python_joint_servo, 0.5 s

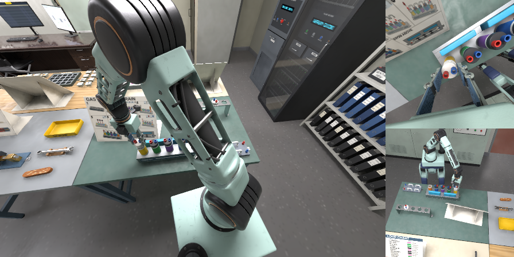R joints -35 31 3 104 -2 44 63, 419 290 183, 0 0 -100, -42 -91 0, 44. Torso joints 444. Base. Head -16 52. Camera -8 114 753, 59 -17 -79, -28 -96 0
arm.servo_j([-0.605, 0.544, 0.047, 1.824, -0.038, 0.774, 1.102])
arm.gripper.move(0.044)
torso.move(0.444)
base.move(0.000, 0.000, 0.000)
head.move(-0.280, 0.906)

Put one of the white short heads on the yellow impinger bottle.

arm.servo_j([-0.606, 0.566, 0.046, 1.829, -0.039, 0.746, 1.102])
arm.gripper.move(0.030)
head.move(-0.280, 0.905)
